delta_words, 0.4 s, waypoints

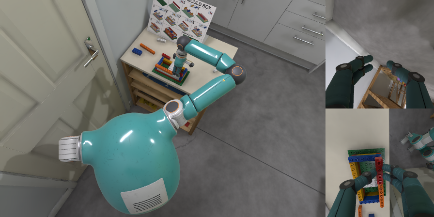R 113 972 674, -3 100 -5, -50 -5 -86, 10, tips 0 -14 144, 12 13 146, -12 13 146. L -422 1594 72, -8 66 -74, 85 43 29, 30, tips 0 24 146, 12 -23 147, -12 -23 147. Base. Camera 1828, 2 91 40, 100 -2 0

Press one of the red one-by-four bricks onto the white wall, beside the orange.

R left 2 down 16 near 1 tipaway 0 close 10t500521490i500482492m500482492 L close 1t500500499i500500500m500500500 B500500500
